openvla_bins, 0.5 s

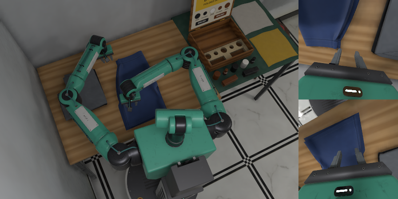R -105 29 1575, 1 42 91, -97 21 -9, 43. L -265 -253 1707, 13 34 93, -95 31 1, 43. Base. Camera 1559, 3 -41 -91

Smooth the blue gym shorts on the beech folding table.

143 67 153 122 144 178 107 138 122 131 128 146 183 108 128 128 128
